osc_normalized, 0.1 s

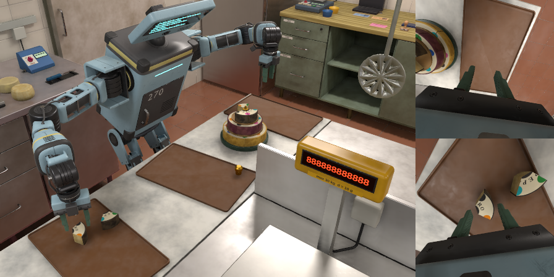R 395 -698 68, 0 0 -100, 53 85 1, 57. L 425 384 212, 0 0 -100, 1 100 0, 44. Base. Camera 1330 -1153 1003, -54 65 -54, 77 64 -1

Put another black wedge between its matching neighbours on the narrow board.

[0.002, 0.008, -0.006, 0.000, 0.000, 0.000, -0.03, 0.000, 0.000, 0.000, 0.000, 0.000, 0.000, 0.20, 0.000, 0.000, 0.000]
